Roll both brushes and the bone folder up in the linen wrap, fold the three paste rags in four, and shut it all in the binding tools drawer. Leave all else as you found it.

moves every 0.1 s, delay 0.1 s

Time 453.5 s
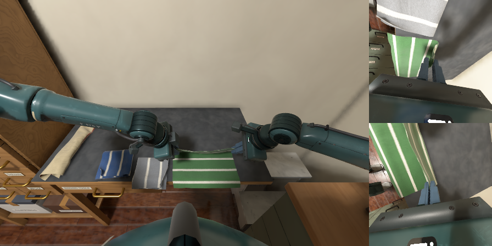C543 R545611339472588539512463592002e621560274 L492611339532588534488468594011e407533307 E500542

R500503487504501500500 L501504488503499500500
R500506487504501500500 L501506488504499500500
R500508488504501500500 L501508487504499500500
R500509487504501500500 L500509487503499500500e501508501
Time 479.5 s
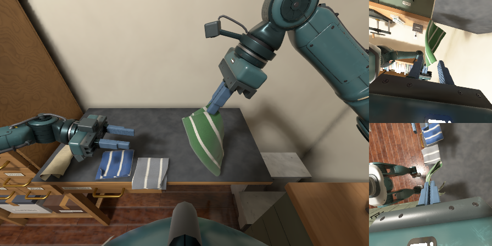C543 R515553324456590500500500600003e597546303 L463577325598517500500500600038e369545264 E500542

hold
hold
hold
hold
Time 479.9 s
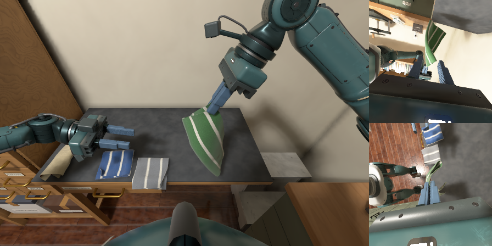C543 R515553324456590500500500600003e597546303 L463577325598517500500500600038e369545264 E500542

hold
hold
hold
hold
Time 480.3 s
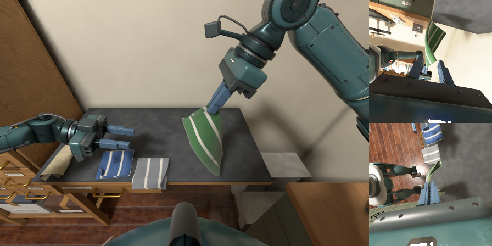C543 R515553324456590500500500600003e597546303 L463577325598517500500500600038e369545264 E500542

hold
hold
hold
R500500499501496500500 L506498501498503499500
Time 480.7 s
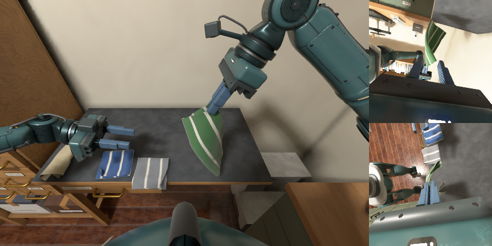C543 R515553324456590500500500600003e597546303 L463577325598517500500500600038e369545264 E500542

R500500499501492500500 L511496502496506498500
R500500500500491500500 L513495503495508498500
R500500501499491500500 L513495504495507498500e510498522
R500500500500491500500 L513495503495507498500e510497521
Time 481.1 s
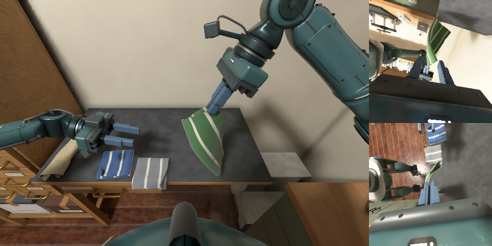C543 R515553324457590496490500600003e596547303 L467576325598515491508505600038e371546270 E500542

R500500500500491500500 L513495503495507498500e510500519
R500500500500491500500 L512496503495507498500
R499500500500491500500 L512495504495507498500
R500500500500491500500e499497501 L513495504495507498500
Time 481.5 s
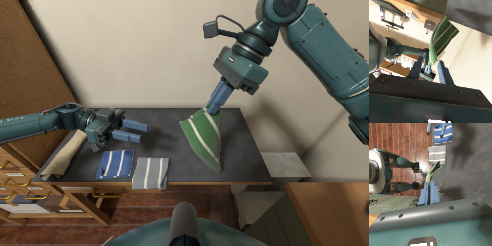C543 R515553324458590490477500597003e595547304 L472574327597511480519512597038e376546278 E500542

R500500500500491500500 L513495503495507499500
R501500500500491501500e501493500 L513495503495507499500
R500500500500491500500 L512495503495507498500
R500500500500491500500e499492501 L512495503495507498500
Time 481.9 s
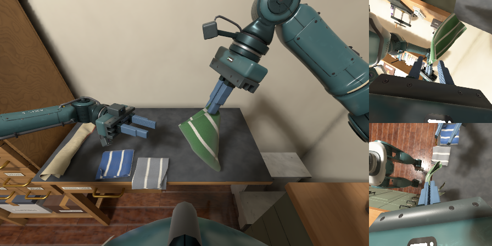C543 R515553324459590485465500594003e594546305 L478572328595507469529519594038e382547286 E500542

R500501500500491500500 L512496503495507498500
R500500500500492500500e501492500 L513495504495507498500
R500500500500492500500 L512496503496506498500
R500499500500495500500 L507497502498504499500
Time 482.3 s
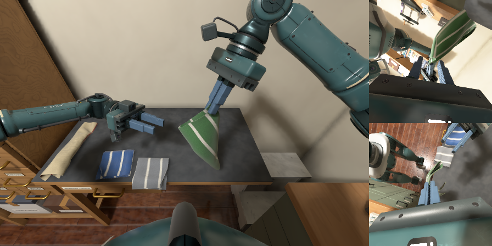C543 R515554324462590480453500588003e593543305 L483570330591502459539524589038e388548293 E500542

hold
hold
R500500500
hold
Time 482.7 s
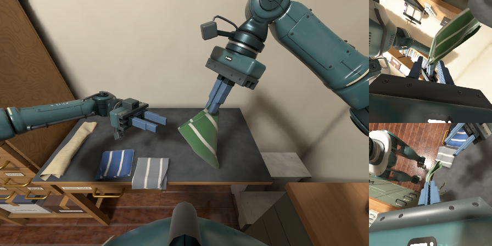C543 R515553324462590478451500587003e593542306 L484569330590501457542525587038e391549296 E500542

hold
hold
hold
hold
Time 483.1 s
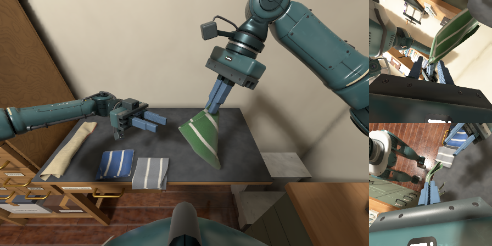C543 R515553324462590478451500587003e593542306 L484569330590501457541525587038e391549296 E500542

hold
hold
hold
hold
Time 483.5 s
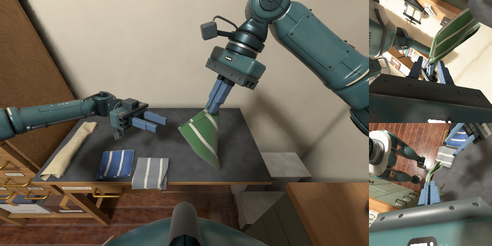C543 R515553324462590478451500587003e593542306 L484569330590501457541525587038e391549296 E500542

hold
hold
hold
hold
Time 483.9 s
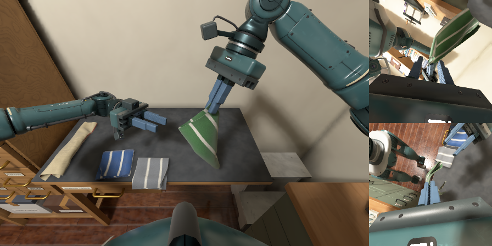C543 R515553324462590478451500587003e593542306 L484569330590501457541525587038e391549296 E500542

hold
L506500499
L511500497
L514500496
L513500496
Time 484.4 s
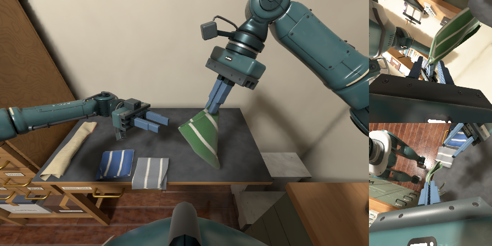C543 R515553324462590478451500587003e593542306 L486569329590501457541525587038e392549296 E500542

L513500496
L513499495
L514499495
L513500495
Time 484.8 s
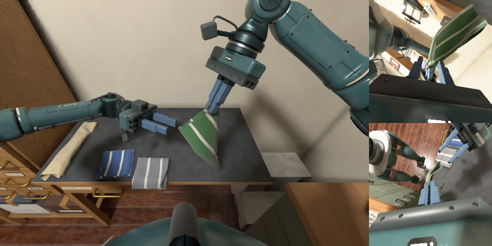C543 R515553324462590478451500587003e593542306 L492569327590501457541525587038e393549297 E500542

L513500495e504500503
L512500494e503497503
L512500494
L512500495
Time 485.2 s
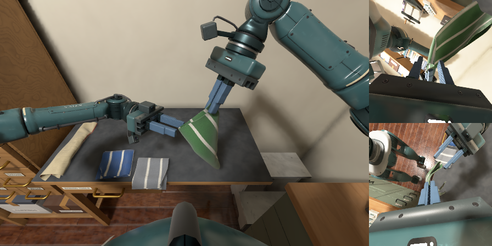C543 R515553324462590478451500587003e593542306 L497569325590501457541525587038e395549299 E500542

L508499497
hold
hold
R500500500500499500500
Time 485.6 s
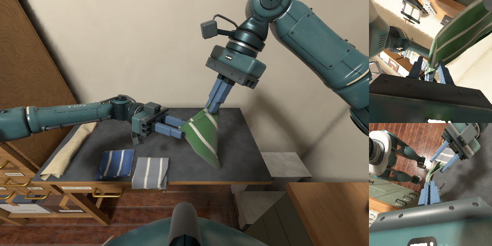C543 R515553324462590478451500587003e593542306 L501569324590501457541525587038e396549300 E500542

hold
hold
L500500500500500500496
hold
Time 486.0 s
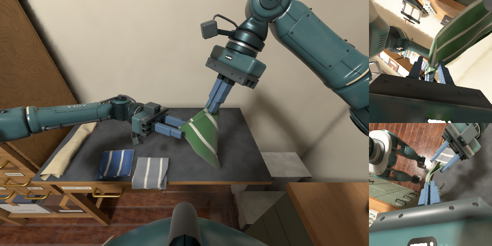C543 R515553324462590478450500587003e593542306 L501569324590501457541525587038e396549300 E500542

L500500500500500500496
hold
L500500500500500500496
hold
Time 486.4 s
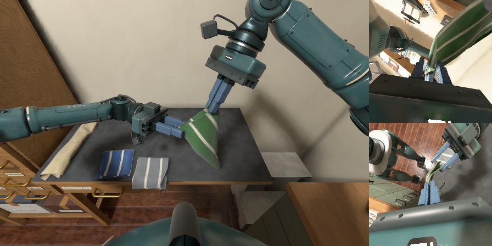C543 R515553324462590478450500587003e593542306 L501569324590501457541525587027e396549300 E500542

L500500500500500500496
hold
L500500500500500500496
hold
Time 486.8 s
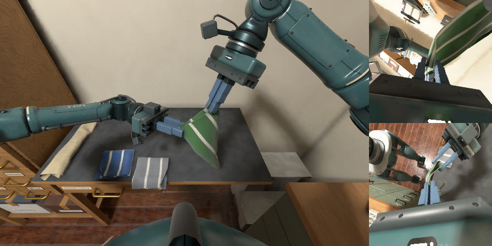C543 R515553324462590478450500587003e593542306 L501569324590501457541525587019e396549300 E500542

L500500500500500500496
hold
L500500500500500500496
hold
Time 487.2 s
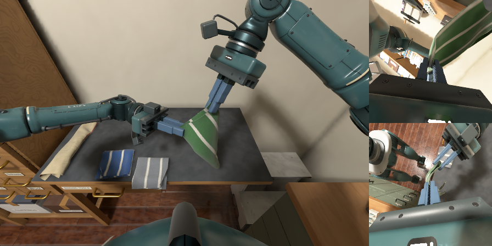C543 R515553324462590478450500587003e593542306 L501569324590501457541525587011e396549300 E500542

L500500500500500500497
hold
L500500500500500500497
hold
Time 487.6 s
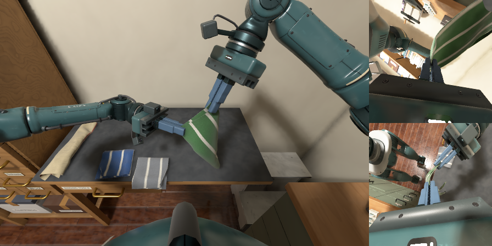C543 R515553324462590478450500587003e593542306 L501569324590501457541525587003e396549300 E500542

hold
hold
R500500500500503502500e506498497 L498498500502498503500
R500500500499505504500 L497497501504497507506
R501500500499506505500 L496495500505497509500
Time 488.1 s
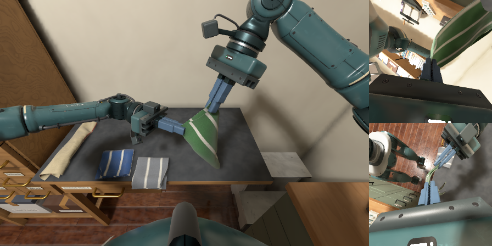C543 R515553324460589479452499588003e594541305 L500568324591504459539525589003e395548299 E500542

R500500500498506505500 L497496500504497509500
R500500500498506505500 L496496501505496509500
R500500500499506505500 L496496501505496509500
R500501500499506504500 L496495500505497510500
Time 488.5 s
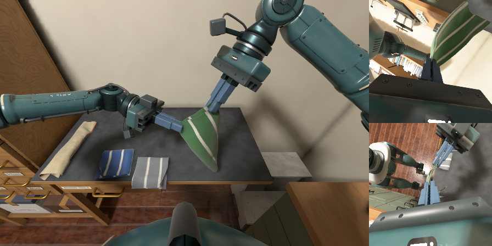C543 R515552324452586481460498592003e597543303 L499566324591519464532523592003e392541297 E500542

R501500500499506504500 L497495500505497509500
R500500500499506505500 L497495501505497509500e496478495
R500500500499506505500 L497495500505496509500e497478495
R500500500499506505500 L497495500505496509500e497477494
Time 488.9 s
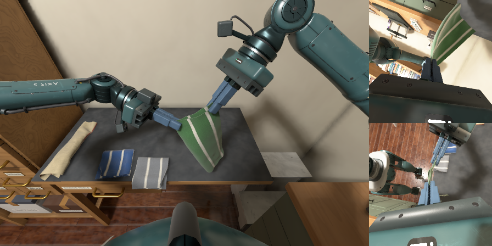C543 R516553324445582484468497595003e601546300 L497564324590533470524520595003e390534295 E500542

R500501500498506505500 L497495500505497509500
R500500500498506505500 L497495501504497510500
R500500500499506504500 L497495501504497510500
R501500500499506504500 L498494501505497509500
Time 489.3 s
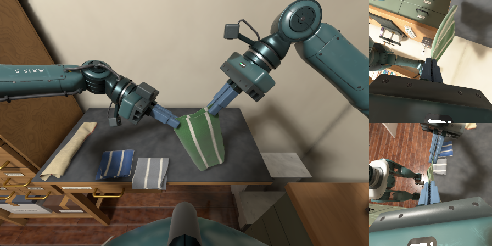C543 R515554324438577487477497597003e604548298 L496563324585547477517517597003e389525293 E500542

R500500500499506505500 L498494500505497509500
R500500500499506505500 L498494500505496509500
R500500500499505505500 L498494500505496509500
R500500500498506504500 L498495501505497509500
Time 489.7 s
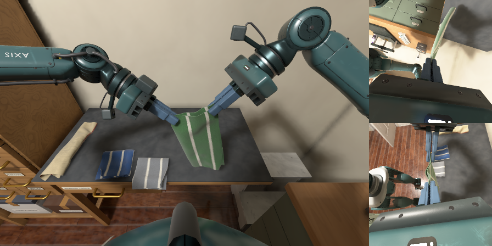C543 R515554324432573492485497599003e608551295 L495560324580559486510511599003e390516291 E500542

R500501500498506504500 L499495501505497509500
R500501500499506505500 L499494501505496509500
R501500500499506505500 L499494500505496509500
R501500500499506505500 L499494500505497509500
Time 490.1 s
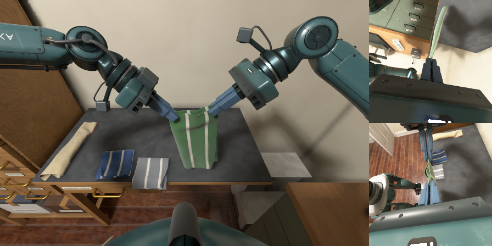C543 R516554324427568496494499600003e611553291 L495558324572569494504505600003e393507288 E500542

R500500500499505504500 L499495501504497509500
R500500500499503503500 L500497500503498506500
L500499500
hold
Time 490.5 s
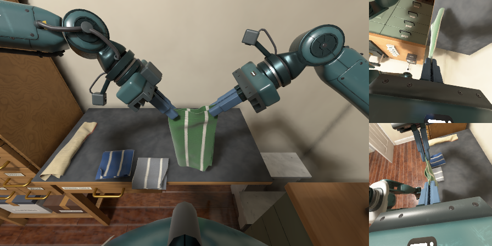C543 R516554324423564500500500600003e613554288 L494556324564577500500500600003e396499286 E500542

hold
hold
hold
hold
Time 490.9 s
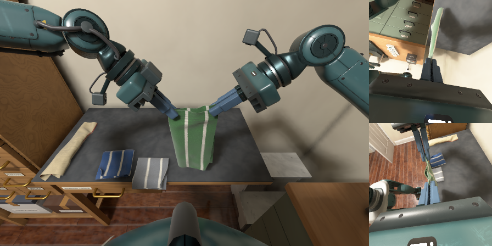C543 R516554324423564500500500600003e613554288 L494556325564576500500500600003e397499286 E500542

L501499500
hold
hold
hold
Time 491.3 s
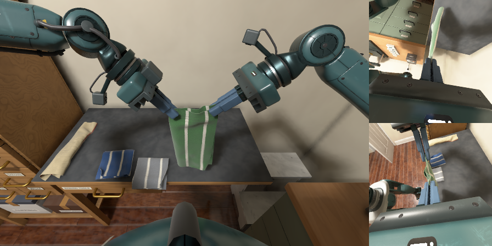C543 R516554324423564500500500600003e613554288 L495556325564576500500500600003e397498286 E500542

hold
hold
hold
hold
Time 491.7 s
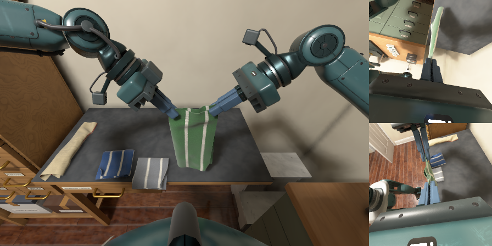C543 R516554324423564500500500600003e613554288 L495556325564576500500500600003e397498286 E500542

hold
hold
hold
hold
hold
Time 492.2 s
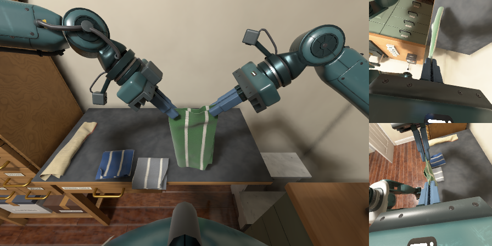C543 R516554324423564500500500600003e613554288 L495556325564576500500500600003e397498286 E500542

R500507493 L500506493
R500513487 L500511486e498497496
R500515483 L500514482e498497495
R500515483 L500514482e498498496
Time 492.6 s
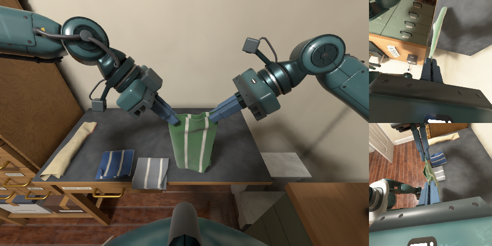C543 R516557321423564500500500600003e615555286 L495559321565576500500500600003e396498285 E500542

R500516483 L500514483e498499497
R500516484 L500514485e499499498
R500520488 L500519489e501502502
R501524494 L500524494e503504506
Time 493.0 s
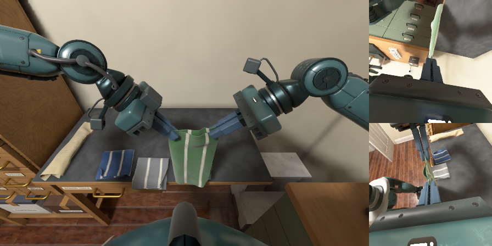C543 R516564314423564500500500600003e618557281 L495565314564576500500500600003e396497284 E500542

R501527498 L500527497e504506509
R500527498 L500527498e505506510
R500528497 L500526497e506506511
R500527497 L500526497e507506511
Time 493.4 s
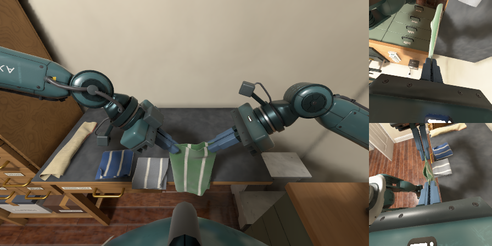C543 R516575313423564500500500600003e620561277 L495576313564577500500500600003e397500287 E500542

R500527497 L500527497e507507511
R500526498 L500526498e507508511
R500524502 L500523502e507508511
R500521506 L500521506e506510511
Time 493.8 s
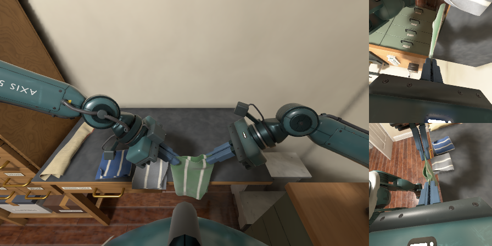C543 R516586312423564500500500600003e620565274 L495587312564577500500500600003e400503292 E500542

R500520508 L500520508e504512511
R500520508 L500519508e503512510
R500519508 L499519508e504513510
R500519508 L499519508500500500500e503514509
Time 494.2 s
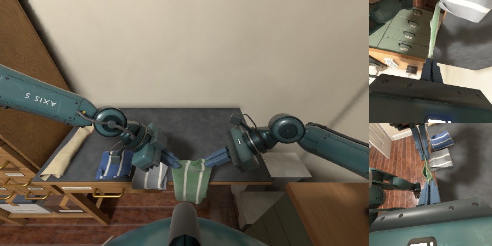C543 R516595315423564500500500600003e619568273 L495595315564577500500500600003e402508296 E500542

R500519508 L500519508e503514509
R500520509 L500519509e504516509
R500518512 L500517513e502517508
R500515517 L500515516e501518507
